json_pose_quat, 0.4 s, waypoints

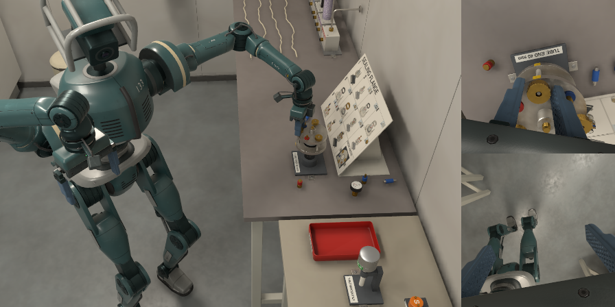R 388 -278 543, 0 0 -100, 0 -100 0, 110. L 377 525 178, 1 0 -100, -33 95 0, 33. Base. Camera 1142 -597 1337, -51 51 -69, 73 69 -3
{"right": {"position": [0.388, -0.278, 0.543], "rotation": [0.000, -1.000, 0.000, 0.000], "gripper": 0.110}, "left": {"position": [0.377, 0.525, 0.178], "rotation": [0.004, -0.166, 0.986, 0.000], "gripper": 0.033}, "base": [0.000, 0.000, 0.000]}

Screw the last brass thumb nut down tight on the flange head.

{"left": {"position": [0.377, 0.525, 0.177], "rotation": [0.003, -0.583, 0.813, 0.002]}}
